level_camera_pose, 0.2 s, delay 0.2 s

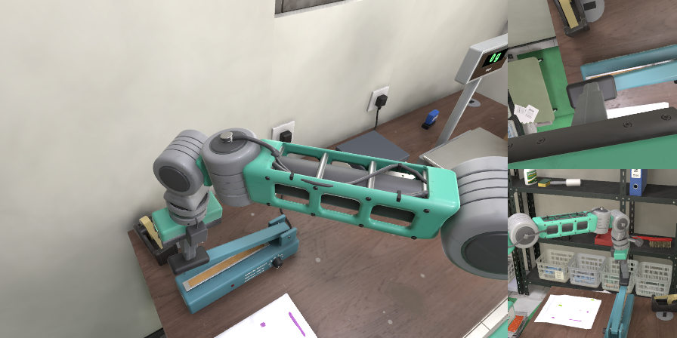R -130 562 345, -14 99 5, 84 9 54, 0. Camera 1503, 0 69 72, 100 -1 0
R468640336486599505584509554000

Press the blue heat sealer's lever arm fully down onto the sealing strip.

R465655335487599505584508554000
